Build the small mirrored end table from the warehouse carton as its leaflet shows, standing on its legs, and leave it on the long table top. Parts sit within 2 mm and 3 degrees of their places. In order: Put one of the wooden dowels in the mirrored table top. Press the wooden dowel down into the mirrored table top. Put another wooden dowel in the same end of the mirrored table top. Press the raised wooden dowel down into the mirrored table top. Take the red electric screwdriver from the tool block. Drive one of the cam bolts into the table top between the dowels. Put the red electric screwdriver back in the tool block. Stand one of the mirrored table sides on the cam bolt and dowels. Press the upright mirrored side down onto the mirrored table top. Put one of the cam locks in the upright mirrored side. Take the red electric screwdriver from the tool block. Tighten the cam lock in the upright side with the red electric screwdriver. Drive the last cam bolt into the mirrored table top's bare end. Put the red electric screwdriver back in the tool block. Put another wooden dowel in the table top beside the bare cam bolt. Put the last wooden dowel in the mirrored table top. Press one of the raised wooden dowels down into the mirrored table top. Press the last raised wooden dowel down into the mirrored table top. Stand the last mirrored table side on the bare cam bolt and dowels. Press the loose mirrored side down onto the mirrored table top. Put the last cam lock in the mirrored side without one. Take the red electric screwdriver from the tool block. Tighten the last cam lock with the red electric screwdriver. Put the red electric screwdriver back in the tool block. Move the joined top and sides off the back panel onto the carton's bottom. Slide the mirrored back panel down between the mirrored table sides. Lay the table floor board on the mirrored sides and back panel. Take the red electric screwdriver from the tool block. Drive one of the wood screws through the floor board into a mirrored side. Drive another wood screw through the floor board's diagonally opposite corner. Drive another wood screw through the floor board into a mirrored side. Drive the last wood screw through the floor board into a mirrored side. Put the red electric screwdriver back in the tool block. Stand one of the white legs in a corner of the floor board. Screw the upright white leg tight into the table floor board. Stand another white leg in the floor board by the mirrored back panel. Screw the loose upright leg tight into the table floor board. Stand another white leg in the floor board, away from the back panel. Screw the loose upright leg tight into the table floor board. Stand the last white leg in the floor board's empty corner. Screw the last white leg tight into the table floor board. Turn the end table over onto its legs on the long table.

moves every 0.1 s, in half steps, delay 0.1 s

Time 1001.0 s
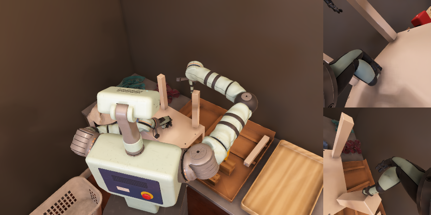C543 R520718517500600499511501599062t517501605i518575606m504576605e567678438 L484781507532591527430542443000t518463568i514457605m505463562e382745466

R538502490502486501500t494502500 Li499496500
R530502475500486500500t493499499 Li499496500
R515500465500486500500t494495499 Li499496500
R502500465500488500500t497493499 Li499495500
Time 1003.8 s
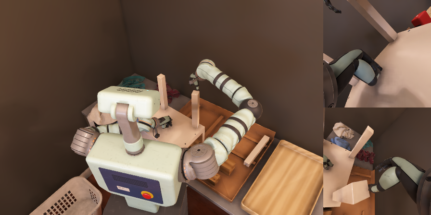C543 R523718515500600500462500593054t510509605i518575606m504576605e573685433 L485780507532591527429542443000t518463568i514458605m505463562e382745466

R491498460500486500500t501492499 Li499495500
R476498468500486500500t502494499 Li499495500
R463498484500486500500t503496500
R459498497498486499500t504498500 Li499495500
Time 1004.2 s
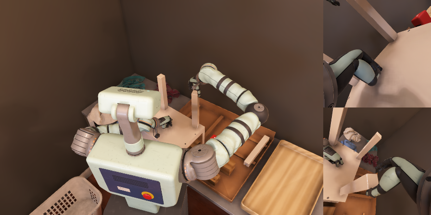C543 R520718508500600501454499589063t508500603i518575606m504576605e576686430 L485780507532591527429542443000t518463568i514457605m505463562e382745466

R462500513497486501500t505501501 Li499496500
R471500528499486502500t504503501 Li499496500
R487500536502486501500t502505501 Li499496500
R504500538500484500500t499507501 Li499496500
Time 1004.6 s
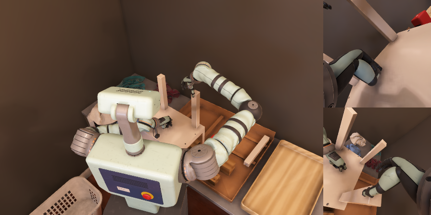C543 R512718511500600500444500583066t516497604i518575606m504576605e571687435 L484781507532591527430542443000t518463568i514457605m505463562e382745466

R521500530500484500500t496507500 Li499497500
R536500518502486501500t493504500 Li500497500
R542502501502486501500t492499499 Li500498500
R542504483500486500500t493494499 Li500498500
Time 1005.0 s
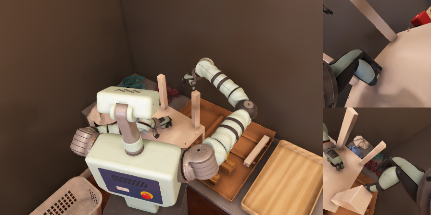C543 R517718516499600500434500575052t513511605i518575606m504576605e569689437 L484781507533591526430542443000t518463568i514457605m505463562e382745466

R529502468500484500500t496491499 Li499497500
R512500457500484500500t500491500 Li499496500
R492498458500486500500t502493500 Li499496500
R474498467500486500500t504495500 Li499496500
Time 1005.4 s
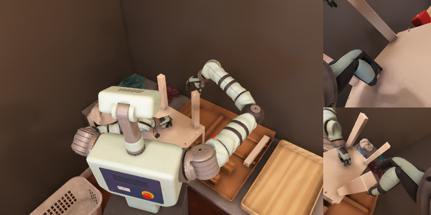C543 R520719509500600500427500568060t508503604i518575606m504576605e573690434 L485780507532591527429542443000t518463568i514458605m505463562e382745466

R465500480498486499500t505498500 Li499496500
R460500496497486501500t505500501 Li499496500
R462498513499486502500t504502501 Li499496500
R473498527500486500500t503504501 Li499496500
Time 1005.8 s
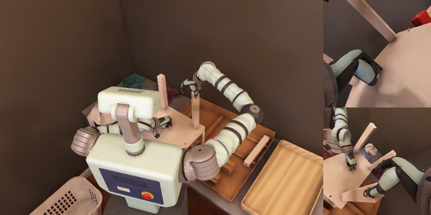C543 R512719505500600500420500560066t513496604i518575606m504576605e572691434 L485780507532591527429542443000t518463568i514457605m505463562e382745466

R488500532500486500500t500507501 Li499496500
R505500536500486500500t496507500 Li499497500
R523502529500484500500t493505500
R539502520502484501500t491501499 Li500498500
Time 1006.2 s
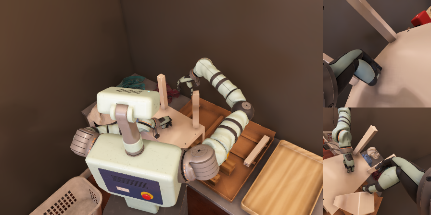C543 R510718512500600499413500549054t518509605i518575606m504576605e565692441 L484781507532591527430542443000t518463568i514456606m505463562e382745466

R546502503502484501500t491496499 Li500498500
R545502482500486500500t495491499 Li500498500
R530502466500486500500t499490499 Li499498500
R512500457500486500500t502491500 Li499497500
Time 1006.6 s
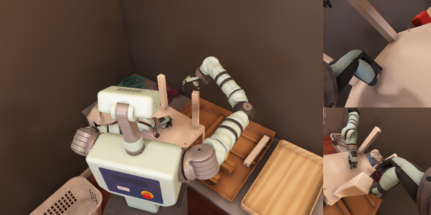C543 R518719510500600500408500539058t507505604i518575606m504576605e568693438 L485780507532591527429542443000t518463568i514458605m505463562e382745466

R494498459500486500500t504494500 Li499496500
R477498466500486500500t505497501 Li499496500
R465498480500486500500t505500501 Li499496500
R462498497499486502500t505502501 Li499496500
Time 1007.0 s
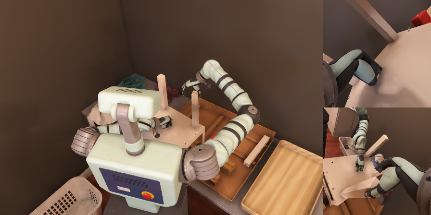C543 R515719502500600501405500530066t510497604i518575606m504576605e570694436 L485780507532591527429542443000t518463568i514457605m505463562e382745466

R465498512497484501500t503506501 Li499496500
R474500525498484499500t501508501 Li499497500
R490500533500486500500t497508500
R508500538500486500500t493506500
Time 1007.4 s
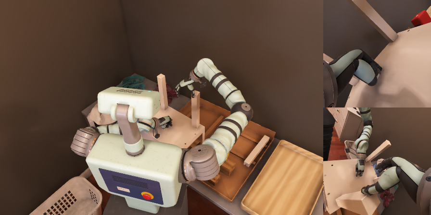C543 R508719505500600499402500519061t520502605i518575606m504576605e565694441 L484781507532591527430542443000t518463568i514456606m505463562e382745466

R525502530500486500500t491501499 Li500498500
R539504520502484501500t491496499 Li500499499
R547504501502484501500t494492499 Li500499499
R545502482500486500500t498490500 Li500499499
